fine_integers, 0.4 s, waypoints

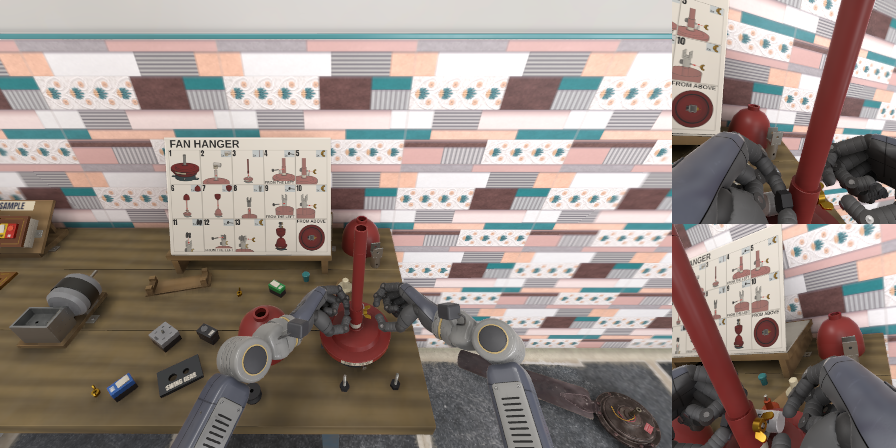R 530 -79 850, 8 82 -56, 98 3 18, 7, tips 17 32 106, 18 63 108, 7 44 72, -10 41 64, -22 39 58. L 529 -29 847, 17 -81 -56, -96 -1 -29, 5, tips 18 -32 107, 18 -59 108, 6 -45 63, -10 -43 56, -22 -41 51. Base. Head 0 36. Camera 121 0 1378, 81 0 -59, 0 -100 0
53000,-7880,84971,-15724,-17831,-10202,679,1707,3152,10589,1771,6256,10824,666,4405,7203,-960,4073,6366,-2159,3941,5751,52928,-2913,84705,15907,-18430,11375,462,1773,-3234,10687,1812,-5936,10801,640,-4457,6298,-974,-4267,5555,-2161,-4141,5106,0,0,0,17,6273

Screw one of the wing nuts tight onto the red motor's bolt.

53335,-7554,85001,-12822,-21742,-15344,664,1698,3160,10587,1768,6246,10815,666,4396,7406,-960,4073,6566,-2159,3941,5951,52632,-2874,84620,16576,-16297,8371,0,1846,-4712,9971,2191,-4264,9724,642,-4459,6290,-985,-4286,5522,-2122,-4141,5110,-4,4,1,20,6282
